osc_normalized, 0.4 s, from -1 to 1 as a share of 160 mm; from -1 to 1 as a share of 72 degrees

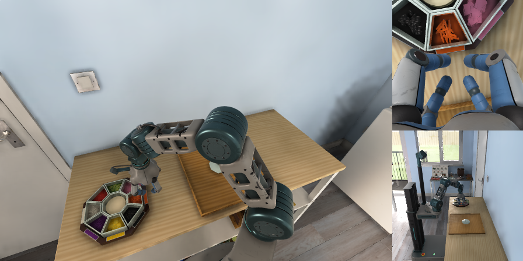R 463 181 83, 8 2 -100, 58 -81 3, 37, tips 0 -29 158, 28 0 158, 0 28 157, -28 0 158. Base. Camera 19 135 723, 71 -26 -65, -34 -94 0

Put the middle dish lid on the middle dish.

[0.099, -0.635, 0.040, 0.072, -0.165, -0.306, 0.52, 0.000, 0.000, 0.000, 0.000, 0.000, 0.000, 0.000, 0.000, 0.000, 0.000, 0.000, 0.000, 0.000, 0.000, 0.000]
